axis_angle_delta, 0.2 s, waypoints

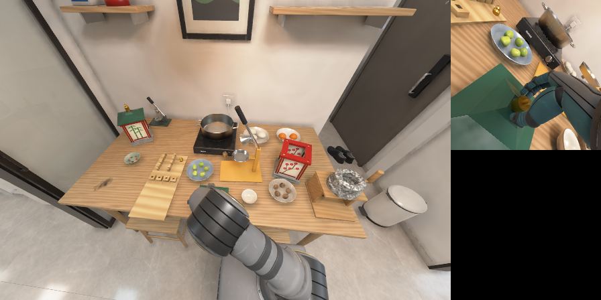R 382 277 67, 0 0 -100, 100 0 0, 37, tips 13 15 104, 20 64 105, 6 64 105. Base. Head 6 46. Camera 19 168 788, 69 7 -72, 10 -100 0

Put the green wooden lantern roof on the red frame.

position: 0.0 0.0 0.0; gripper: 2.9; thumb: 0.0 0.4 0.0; index: 0.0 -0.4 0.0; middle: 0.0 -0.5 0.0
